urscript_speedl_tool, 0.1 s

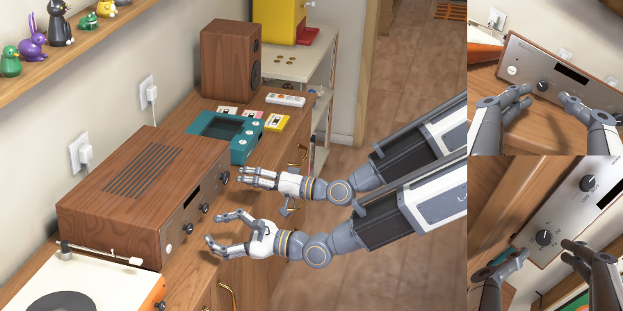R 32 908 1436, -93 6 37, -30 -70 -64, 49, tips 0 -34 146, 12 32 146, -12 32 146. L -43 917 1229, -93 5 36, 31 -42 85, 39, tips 0 28 145, 12 -27 146, -12 -27 146. Camera 1718, 0 50 86, 100 0 0

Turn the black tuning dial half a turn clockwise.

speedl(in_tool([0.017, -0.005, 0.074, 0.00, 0.00, 0.00]), a=5) # right
rq_move(156) # right
set_thumb([0.000, 0.000, 0.000]) # right
set_index([0.000, 0.000, 0.000]) # right
set_middle([0.000, 0.000, 0.000]) # right
speedl(in_tool([0.000, 0.000, 0.000, 0.00, 0.00, 0.00]), a=5) # left
rq_move(177) # left
set_thumb([0.000, 0.000, 0.000]) # left
set_index([0.000, 0.000, 0.000]) # left
set_middle([0.000, 0.000, 0.000]) # left
